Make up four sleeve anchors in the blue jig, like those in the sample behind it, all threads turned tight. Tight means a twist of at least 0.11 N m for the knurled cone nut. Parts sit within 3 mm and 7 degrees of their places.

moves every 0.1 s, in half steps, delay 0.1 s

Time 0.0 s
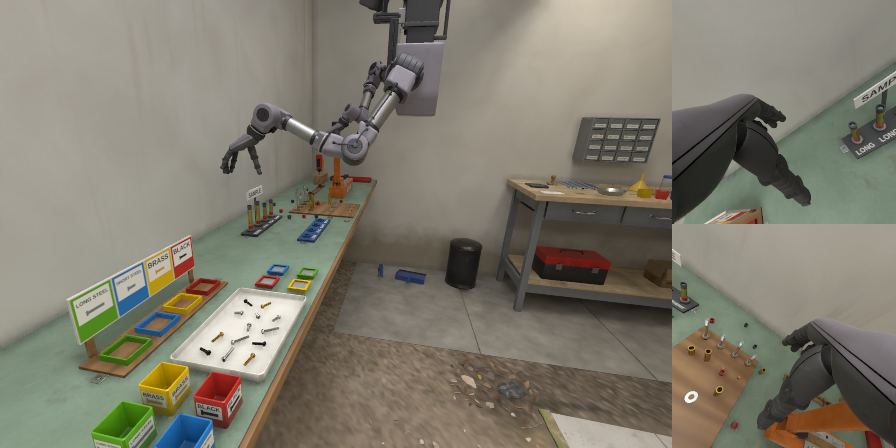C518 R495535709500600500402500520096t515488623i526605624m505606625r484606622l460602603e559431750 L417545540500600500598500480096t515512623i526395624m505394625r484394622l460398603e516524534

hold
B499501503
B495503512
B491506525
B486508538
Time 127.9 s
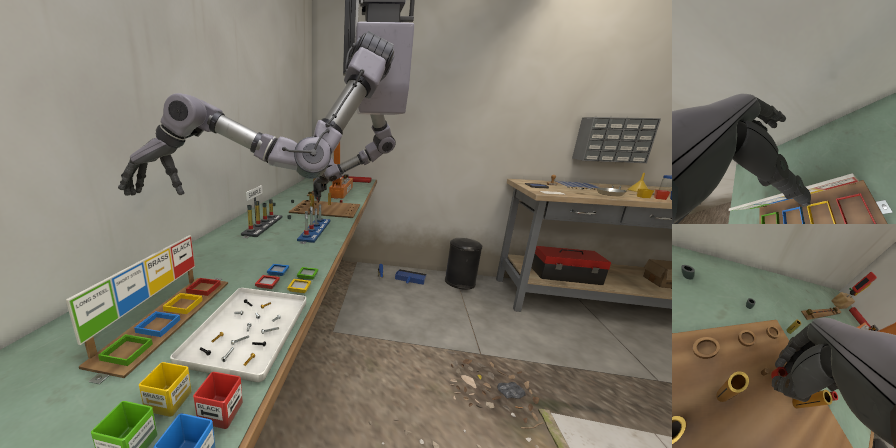C518 R476602691501600500460500592011t515533624i522560625m505559625r489540560l473538555e561521655 L385545451500600500600500497096t515512623i526395624m505394625r484394622l460398603e484524463

R506454420500444500500t500503499i500498499m500498499
R509468400498440499500t500502499r500501500l500501499
R511476388497436501500i500499500m500499500r500500501l500501501
R509476387497436501500t500503499r500500502l500500501
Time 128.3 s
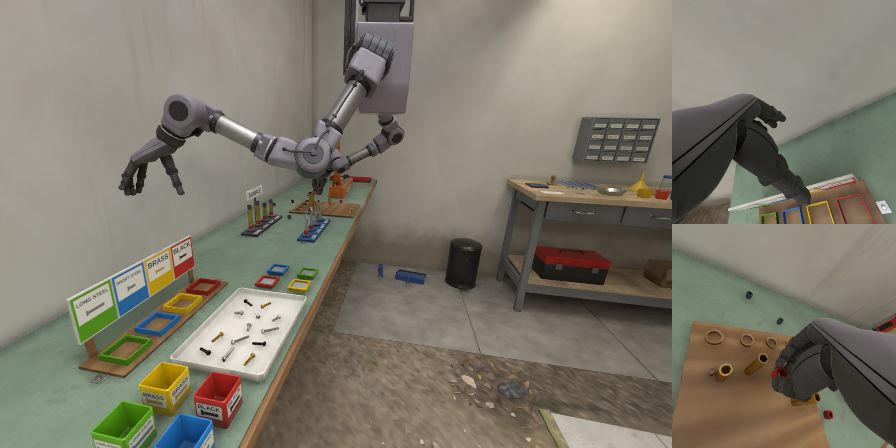C518 R478592675501600501427500569013t515532624i522560625m505559625r488541558l473539553e572512657 L385545451500600500600500497096t515512623i526395624m505394625r484394622l460398603e484524463

R509476387498436499500t501507499i500497500m500497499
R507478386498434499500i500496499m500496498r500501500l500500499
R509480389497436501500r500501498
R509478387497436501500t500504499i500497499
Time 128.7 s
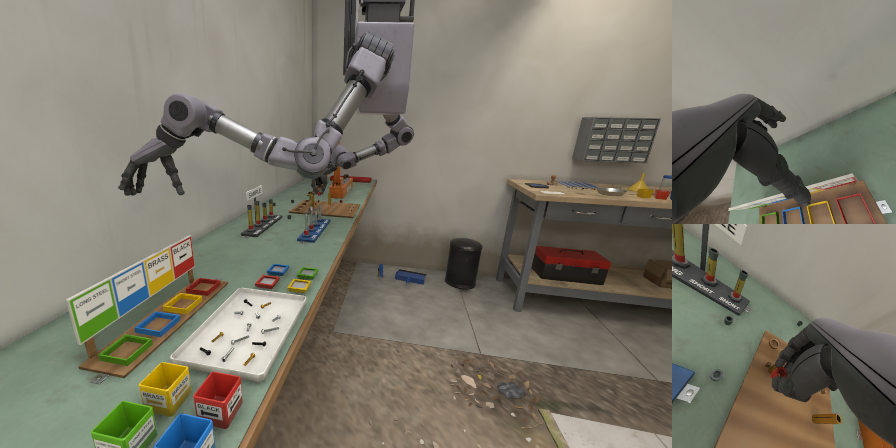C518 R480587651501600501404500528012t515532624i522560626m505559626r488541560l473539554e581513647 L385545451500600500600500497096t515512623i526395624m505394625r484394622l460398603e484524463

R509478387498436499500t500503499i500498499m500498499r500499500
R508480391498438499500r500499502l500500501
R506494403498442499500t500502500i500499500m500499500r500499503l500500502
R505510419498448499500r500499503l500499503
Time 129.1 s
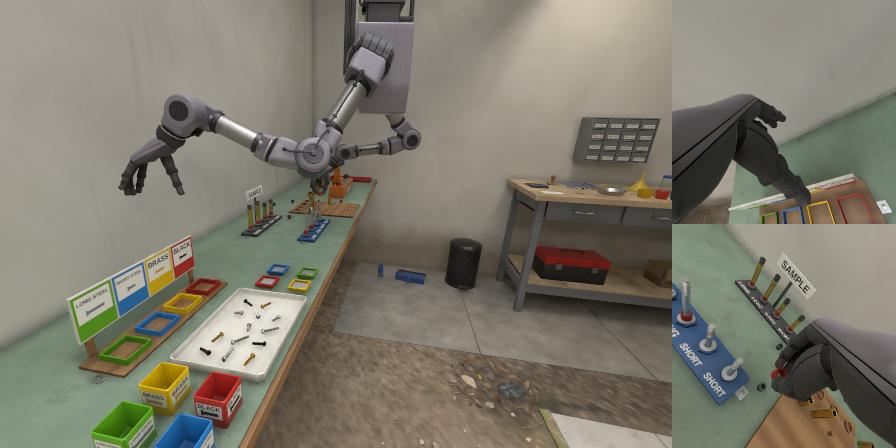C518 R482582627500600501402500481012t515531624i522559625m505559625r488541559l473539553e585518629 L385545451500600500600500497096t515512623i526395624m505394625r484394622l460398603e484524463

R502522450496462499500
R500526481496478499500t500502499r500500502
R499520496498490499500l500500501
R499512497r500500502l500500501
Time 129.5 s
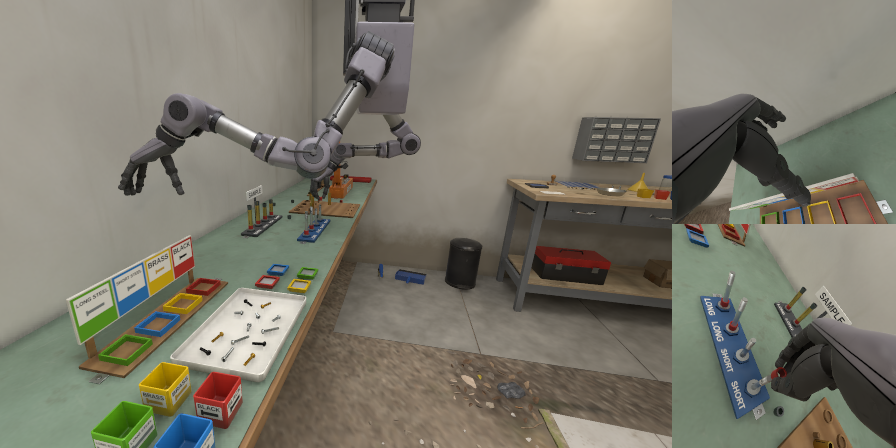C518 R483585616500600501411500454013t515531625i522560626m505559626r489540562l473538556e582522621 L385545451500600500600500497096t515512623i526395624m505394625r484394622l460398603e484524463

R499506497498498499500l500500501
Rt500501500l500500501
R499500502500500500500
Rl500500501
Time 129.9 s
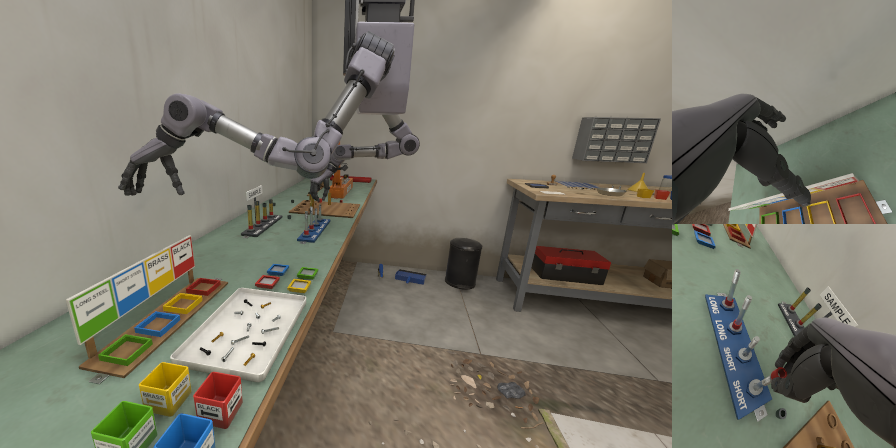C518 R483587615500600500412500452013t515531624i522560626m505559626r489540564l473538557e581522621 L385545451500600500600500497096t515512623i526395624m505394625r484394622l460398603e484524463

R500502500r500500501
R500510500499500502500
R500518500497500503500
R500522500497500503500
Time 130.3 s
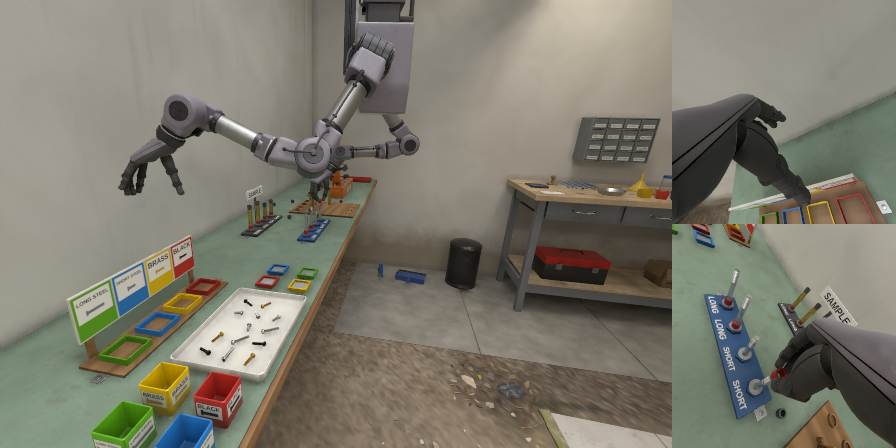C518 R483587616500600500412500452014t515530625i522559626m505559626r489540565l473538558e581522621 L385545451500600500600500497096t515512623i526395624m505394625r484394622l460398603e484524463

R500526500
R500540500
R500554500
R500560500
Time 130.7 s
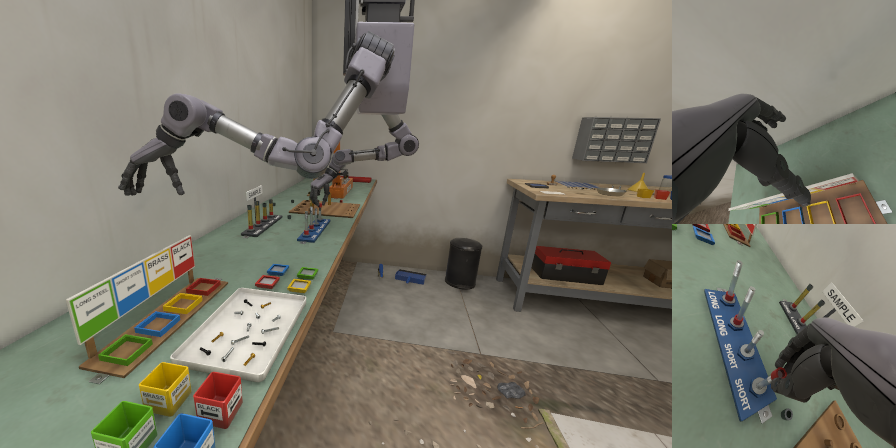C518 R483594616498600498412498452014t515530625i522559626m505559626r489540565l473538558e580523621 L385545451500600500600500497096t515512623i526395624m505394625r484394622l460398603e484524463

R500558500
R500544500
R500526500
R500512500
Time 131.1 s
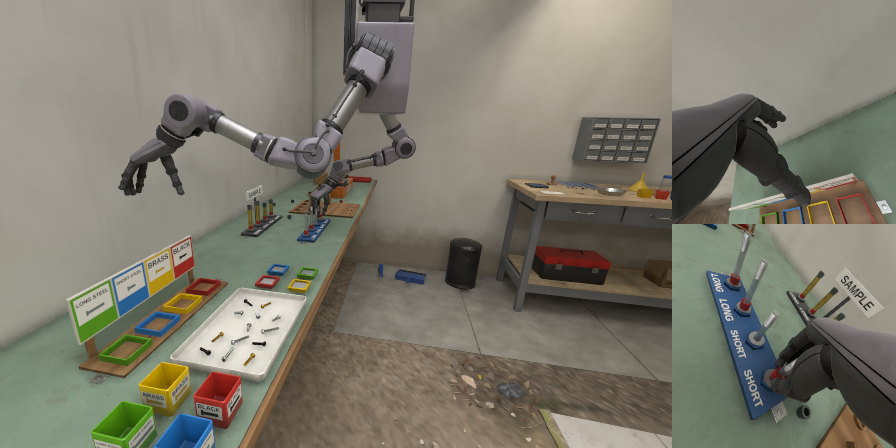C518 R483606615498600498412498452014t515530625i522559626m505559626r489540565l473538558e577526619 L385545451500600500600500497096t515512623i526395624m505394625r484394622l460398603e484524463

hold
hold
hold
R500498500t500501500i500500499m500499500
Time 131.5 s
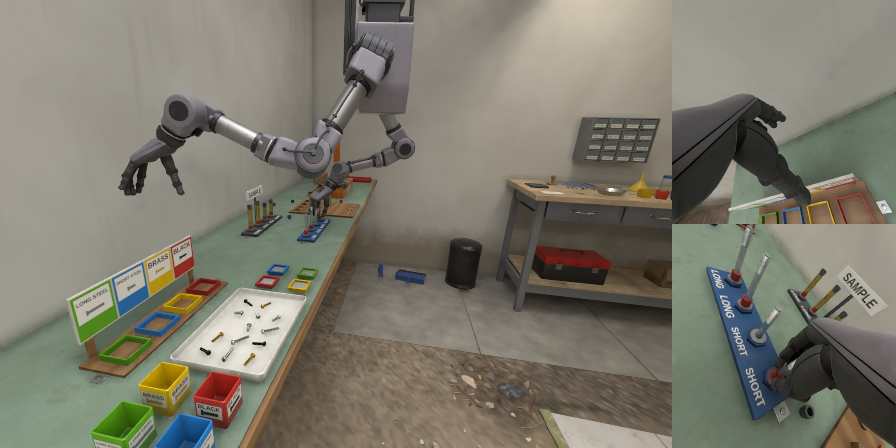C518 R483607615498600499412498452014t515530625i522559626m505559626r489540565l473538558e576527619 L385545451500600500600500497096t515512623i526395624m505394625r484394622l460398603e484524463

R500496500t500499500i500501500m500501500
R500494500
R500488500t500499500i500501501m500502500
R500478500t500498500i500501500
